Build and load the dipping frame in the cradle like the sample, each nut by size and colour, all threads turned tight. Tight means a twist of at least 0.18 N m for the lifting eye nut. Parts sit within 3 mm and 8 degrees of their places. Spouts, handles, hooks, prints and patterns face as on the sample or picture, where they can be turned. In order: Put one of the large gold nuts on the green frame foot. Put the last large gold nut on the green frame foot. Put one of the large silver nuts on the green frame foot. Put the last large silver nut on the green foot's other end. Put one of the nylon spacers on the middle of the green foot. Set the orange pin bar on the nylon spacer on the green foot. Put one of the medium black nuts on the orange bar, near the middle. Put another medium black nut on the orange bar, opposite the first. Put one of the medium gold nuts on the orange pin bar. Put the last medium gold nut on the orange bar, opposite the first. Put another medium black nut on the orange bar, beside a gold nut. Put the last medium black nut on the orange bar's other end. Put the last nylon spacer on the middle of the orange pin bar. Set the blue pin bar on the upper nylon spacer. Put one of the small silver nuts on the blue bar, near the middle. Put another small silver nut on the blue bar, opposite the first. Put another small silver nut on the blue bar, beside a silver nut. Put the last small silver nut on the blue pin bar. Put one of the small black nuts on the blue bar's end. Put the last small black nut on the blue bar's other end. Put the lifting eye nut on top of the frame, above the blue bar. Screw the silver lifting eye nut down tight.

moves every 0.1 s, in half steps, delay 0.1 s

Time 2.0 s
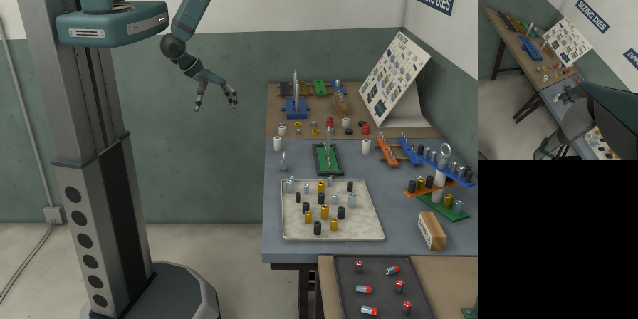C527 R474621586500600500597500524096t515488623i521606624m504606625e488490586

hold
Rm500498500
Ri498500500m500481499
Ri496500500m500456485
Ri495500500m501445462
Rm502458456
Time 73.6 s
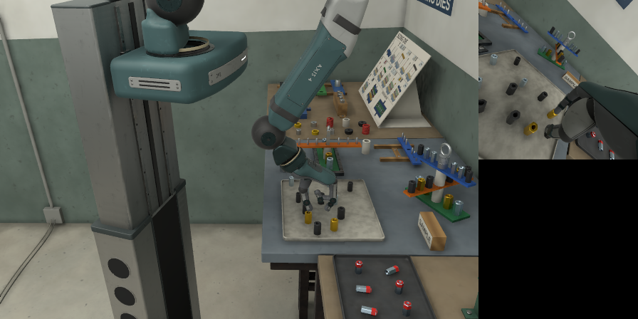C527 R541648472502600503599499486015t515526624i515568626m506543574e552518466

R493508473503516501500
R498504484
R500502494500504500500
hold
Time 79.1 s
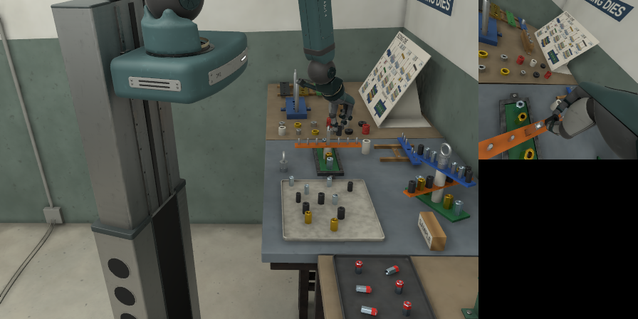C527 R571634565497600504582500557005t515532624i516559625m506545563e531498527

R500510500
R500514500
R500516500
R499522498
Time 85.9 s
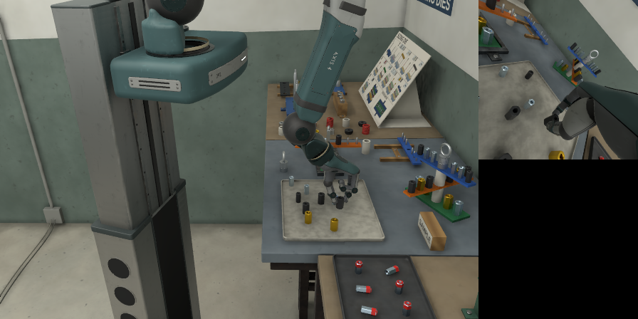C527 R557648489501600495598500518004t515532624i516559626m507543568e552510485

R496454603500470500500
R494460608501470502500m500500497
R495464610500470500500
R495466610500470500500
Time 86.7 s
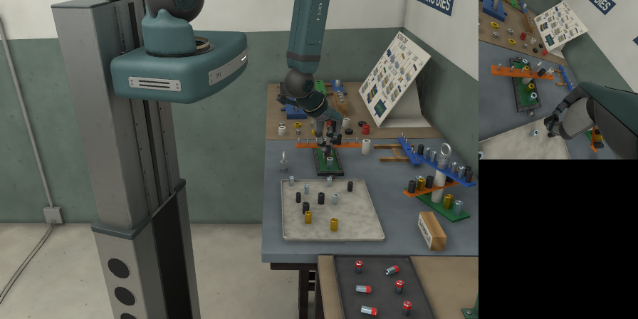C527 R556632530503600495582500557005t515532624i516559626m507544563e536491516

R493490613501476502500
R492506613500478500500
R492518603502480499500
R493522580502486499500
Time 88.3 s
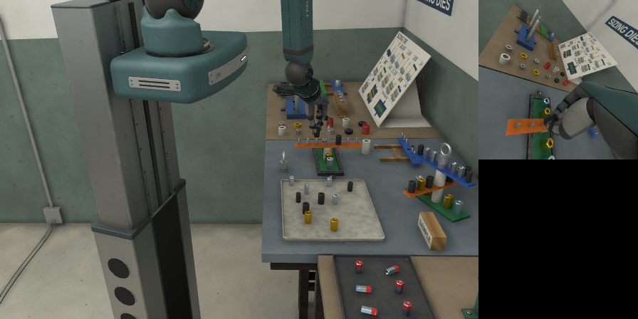C527 R555636567504600497566500575005t516532624i516559626m507544563e525497533

R497522499
R500526500
R500524500
R499516498
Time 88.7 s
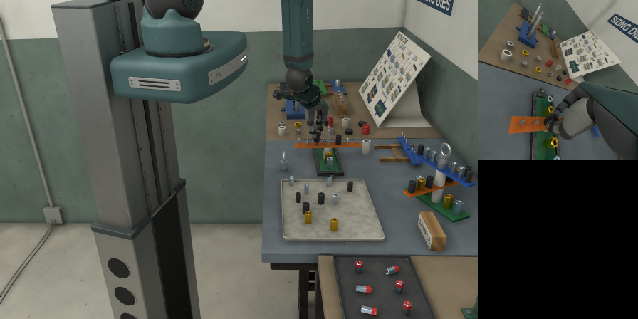C527 R555641567504600497566500575005t516532624i516559626m507544563e526501534

R497508499
hold
R500500500
hold
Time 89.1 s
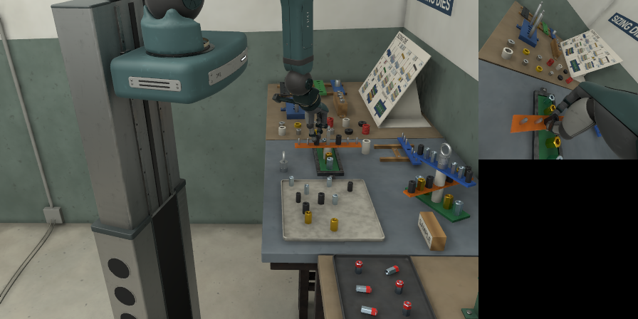C527 R554642567504600497566500575004t516532624i516559626m507544563e526502534

Rt502508498i501492497
Rt500503499i500497499
Rt500499500i500501500
Rt500497500i500503500
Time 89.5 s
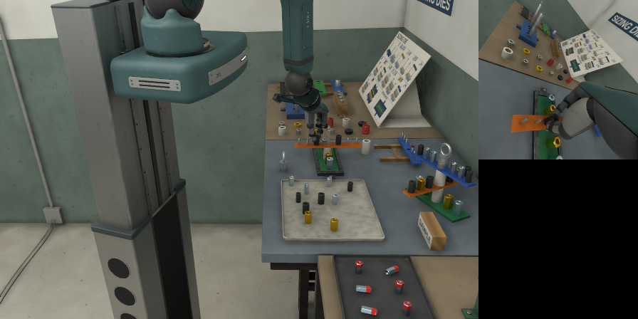C527 R554642567504600497566500575006t516531624i516560626m507545563e526502534

Rt500495500i500505500
Rt499493500i499509499m500501503
Rt499496500i499506500m500499504
Rt499499500m499500506
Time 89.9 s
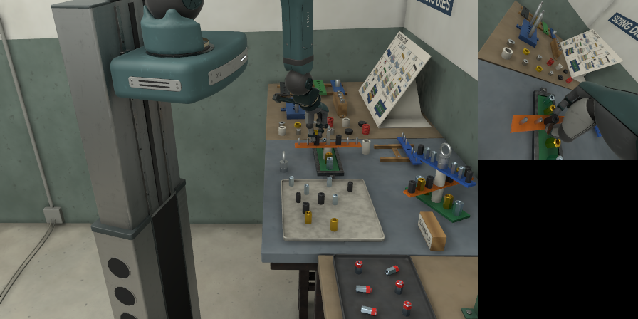C527 R554642567504600497566500575016t516525624i516568625m507545565e526502534

R500496500m499500506
R497482497m500500503
R490466491m500500502
R469460471499498498500m500500502
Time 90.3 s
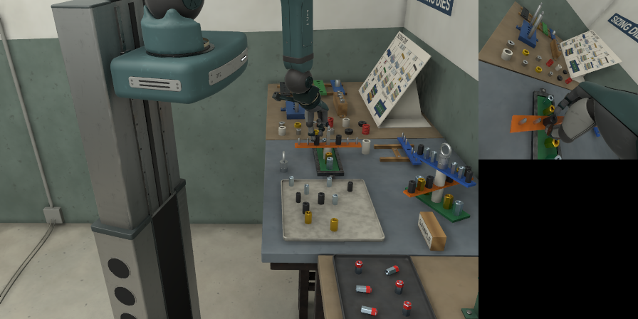C527 R554639566504600497566500575016t515526624i515569626m506544570e526499534

R449462447497496497500
R446476420497498497500m500500502
R459492404496502495500m500500502
R478506392496508495500
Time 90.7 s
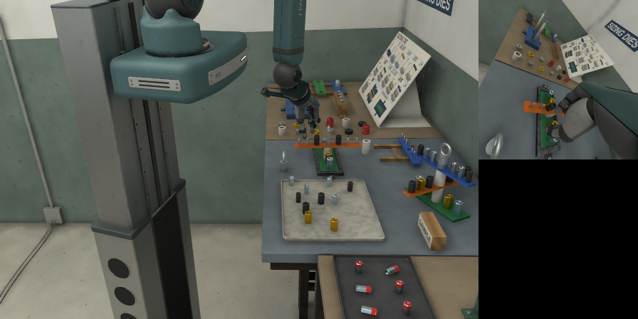C527 R544633551507600495565499576015t515526624i515569626m506544573e526493531

R494516388496512495500m500500502
R505522388494516496500
R511524388494518496500
R514524389494520496500
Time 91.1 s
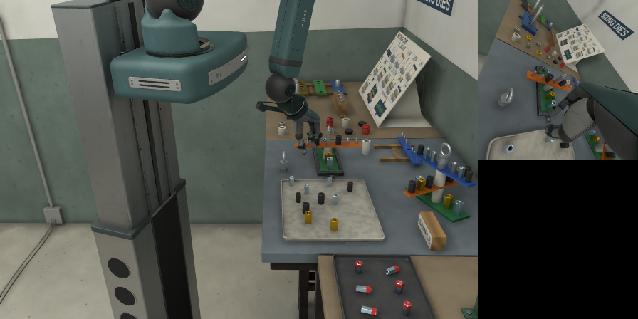C527 R544636532509599492571499570015t515526624i515569626m506544574e533496524

R515524386493522494500
R515524386493524494500
R515524386494526496500
R513526387492528497500
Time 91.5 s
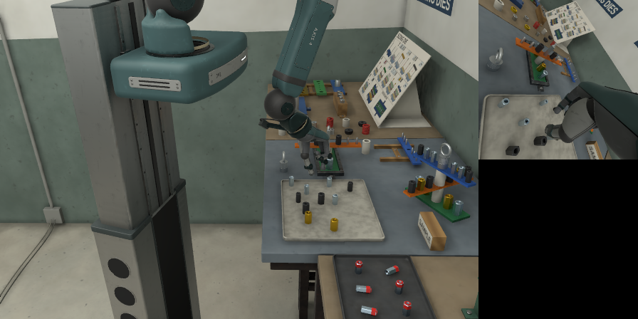C527 R547642507511598485583499556015t515526624i515569626m506544574e546506505

R515524386492528497500
R515524386492528497500
R514524389492528497500
R511520405493524499500
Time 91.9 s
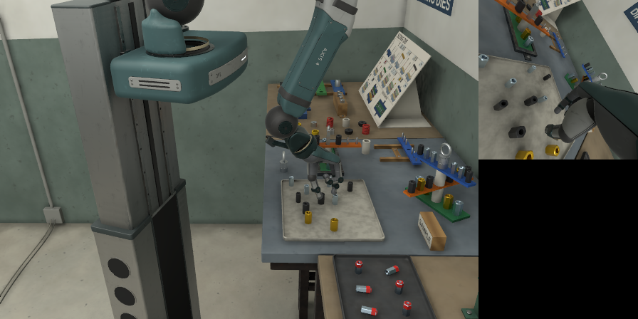C527 R550647484509597479592500538015t515526624i515569626m506544574e552513484

R507514426495518498500
R505508453496512500500
R504506473497506499500
R503502486
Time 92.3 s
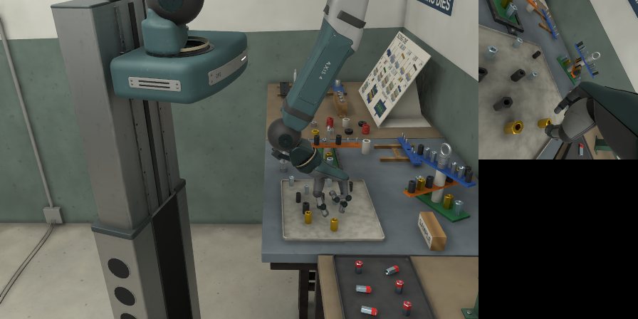C527 R551649473507597476596500530015t515526624i515569626m506544574e553515473

hold
hold
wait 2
R500516500
R500530500
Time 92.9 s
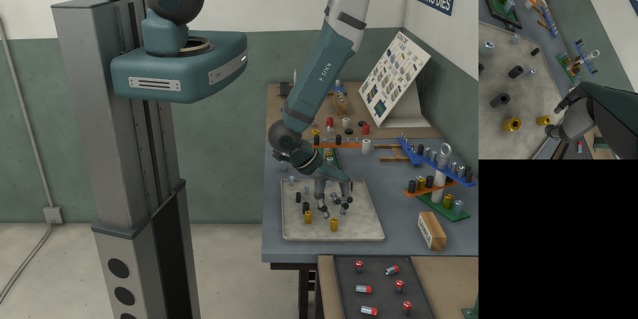C527 R551650473508597475596500529015t515526624i515569626m506544574e553516473

R498532501
R498522501
R500512500
hold
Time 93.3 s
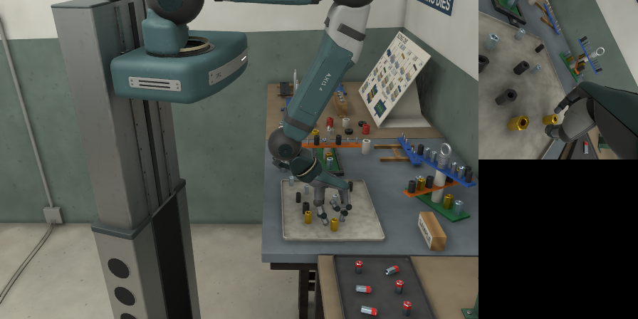C527 R551655473508597475596500529015t515526624i515569626m506544574e553521473

hold
hold
Rt500504500i500494499
hold
Rt500504500i500494500
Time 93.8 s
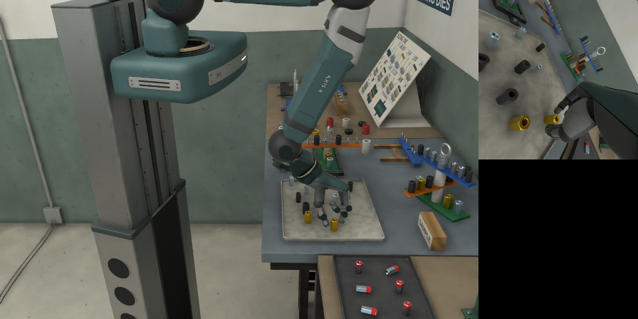C527 R551656473508597475596500529011t515528624i515564625m506544574e553522473

Rt500504500i500496500
Ri500496500
Rt500503500i501495500
Rt500500499i500498500
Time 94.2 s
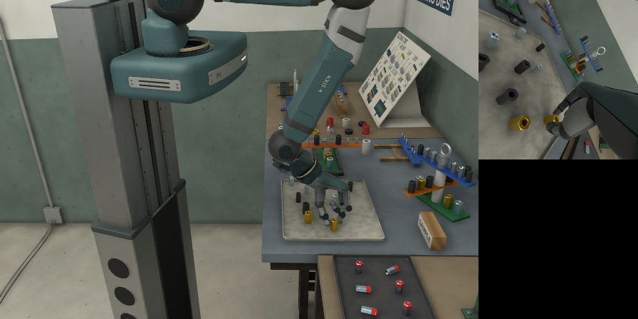C527 R551655473508597475596500529006t515531624i515561626m506544574e553522473

Rt501504499i501495498m500500499
Rt501509498i501492497m500500497
Rt501510498i502491497
R501490502t500511497m500500497
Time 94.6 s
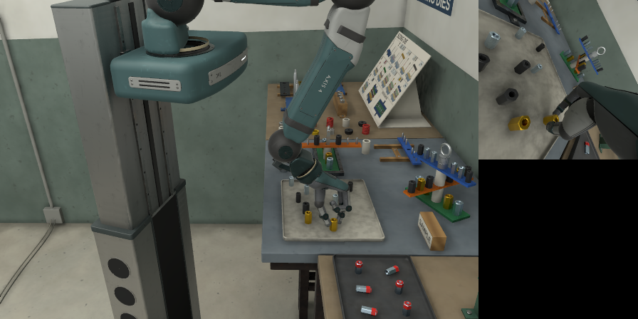C527 R551656473508597475596500529005t516532624i516559625m506544572e553522473

R500474506500498500500i501491497m500500497
R505466524500492500500m500500497
R514466550500482500500i501490497m500500497
R522470575500476500500
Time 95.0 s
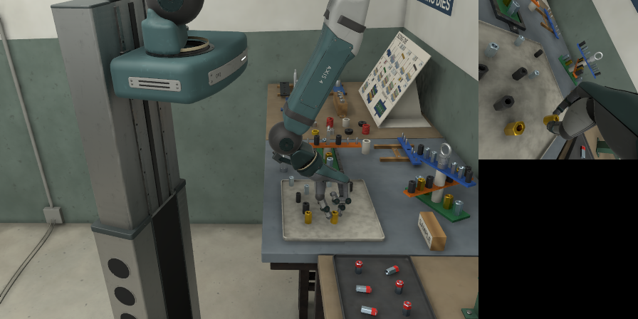C527 R552650478509597476594500535004t515532624i516560625m506544569e553515478

R526472593500472500500t501509497m500500497
R528476601500470500500
R529478605500470500500
R530478607500470500500m500500497
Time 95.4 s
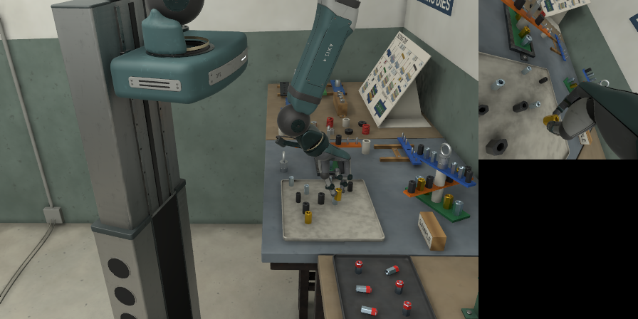C527 R557645494513597478586500551005t515532624i516559625m507544566e551509491

R529478609500472500500
R529478609500474500500
R528478607503476501500
R528476607502478499500
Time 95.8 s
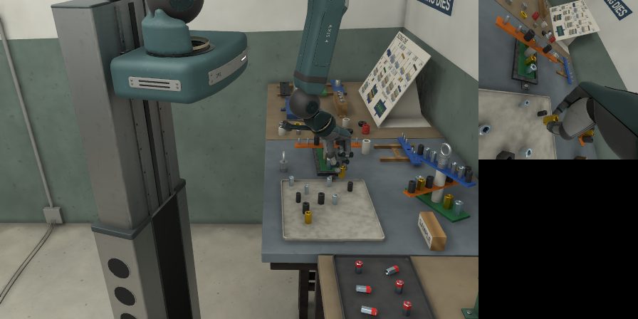C527 R565640519518597481573501569005t515532624i516559625m507544564e543500509

R529478609502480499500
R529478609500480500500
R529480609501482502500
R529482609500484500500
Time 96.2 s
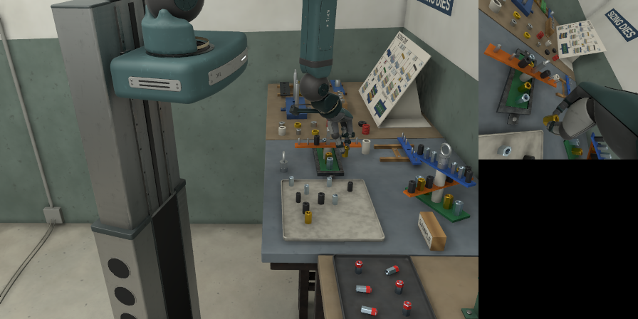C527 R571636541520597483562501578005t515532624i516559625m507544564e536496519

R528488607502484499500
R526492597502486499500
R519496581500490500500
R514498557500494500500
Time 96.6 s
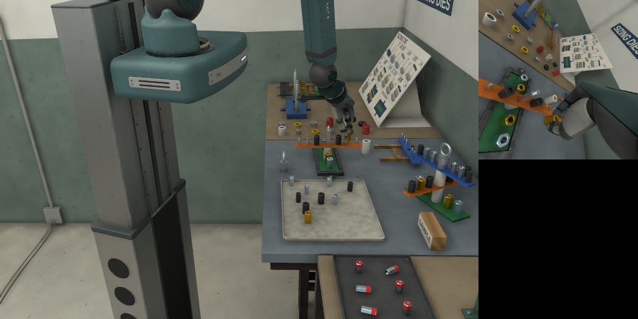C527 R577634560521597485555501584005t515532624i516559625m507544564e532498526

R507498534502496499500
R503500518
hold
hold
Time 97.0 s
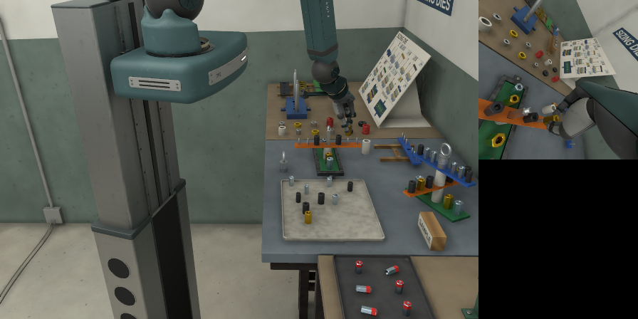C527 R578634565522597486553500585005t515532624i516559625m507544564e531499527

hold
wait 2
R500504500
R500510500
R500514500
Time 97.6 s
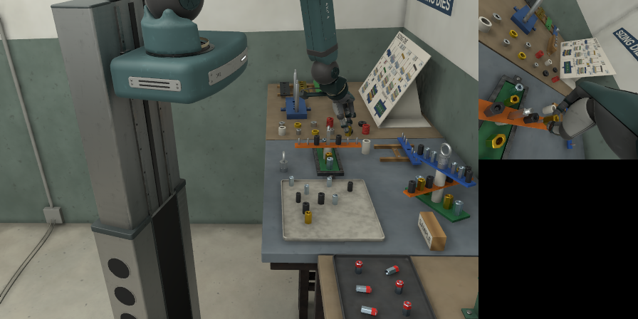C527 R578635565522597486553500585005t515532624i516559625m507544564e532500528

R500516500
R500522500
R500528500
R500524500
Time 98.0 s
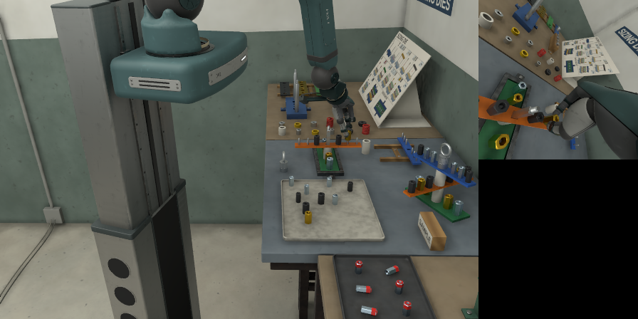C527 R578639565522597486553500585005t515532624i516559625m507544564e532503528

R497516499
R497508499
hold
hold
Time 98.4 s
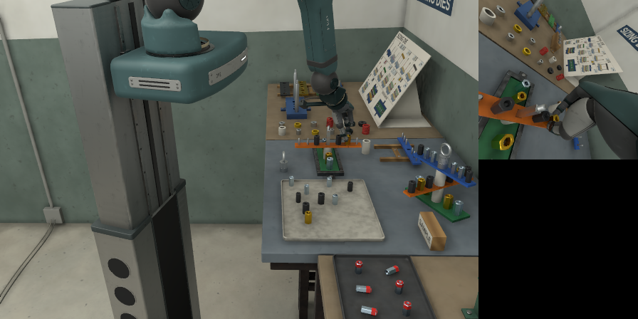C527 R578642565522597487553500585005t515532624i516559625m507544564e533506529

hold
Rt501505499i501495499
R500498500t501500500i500499500
Rt500498500i500502500
Rt500496500i500504500
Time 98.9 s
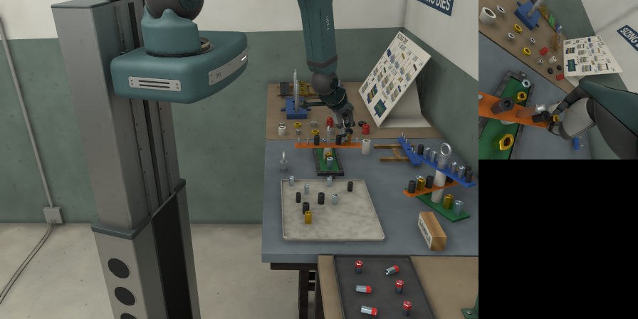C527 R578642565522597487553500585007t515531624i516561626m507544564e533506529

Rt500494500i500507499m500500502
Rm500499505
Rt500498500i499504500m500499504
Rm500499507
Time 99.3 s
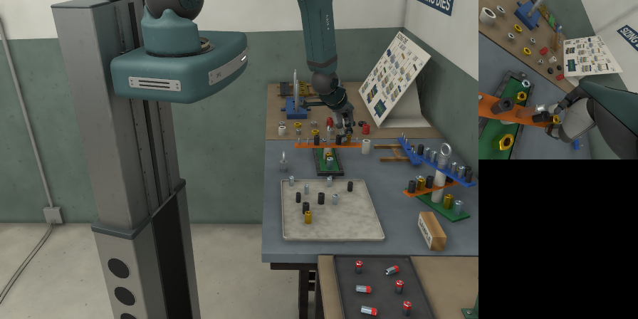C527 R578642565522597487553500585015t515526624i516567625m507543567e533506529

R499490496m500500503
R497474493
R488460475501504502500m500500502
R472458442501510504500
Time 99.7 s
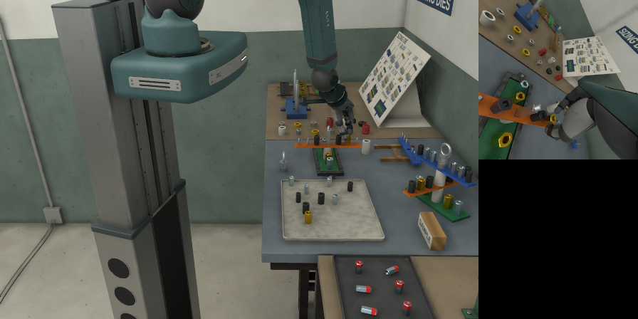C527 R577638563521597486554500584014t515526624i515568625m507543571e532502527

R461468414504518505500
R453484398507522506500m499500502
R452502392507524506500m499501502
R452514390505526507500
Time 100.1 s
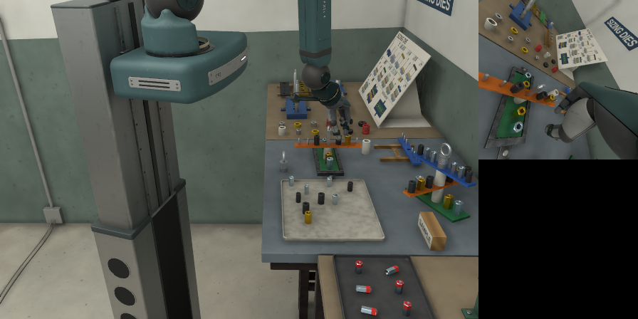C527 R569633547517598487564499577014t515526624i515568625m506543573e533495523

R452522390506528509500m500501501
R452524392507530508500
R452526392507532506500
R452528390507534506500
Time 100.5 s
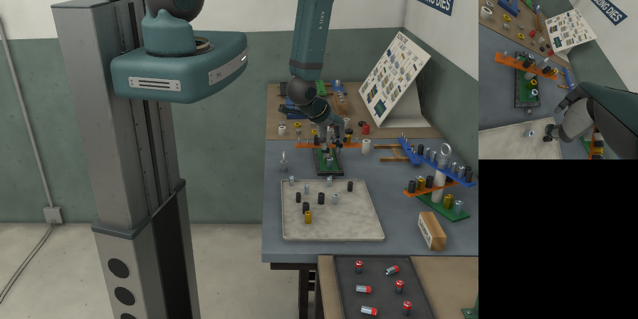C527 R557638523509599490580499560015t515526624i515568625m506544574e541498513

R452526392509536505500
R453526394509538505500
R457524399508538503500
R459524402506538504500
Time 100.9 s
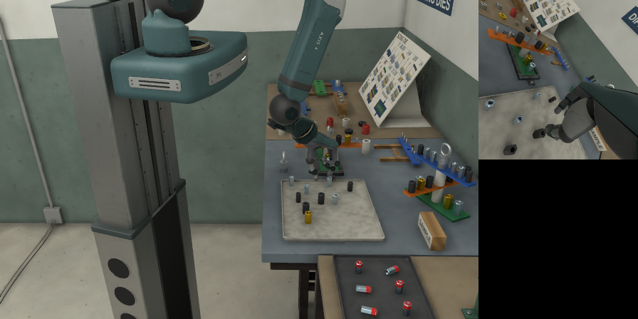C527 R547644502503600494593499537015t515526624i515568625m506544574e548508500

R459522409506538504500
R461522412506540504500
R465518424505536502500
R474514439504528500500
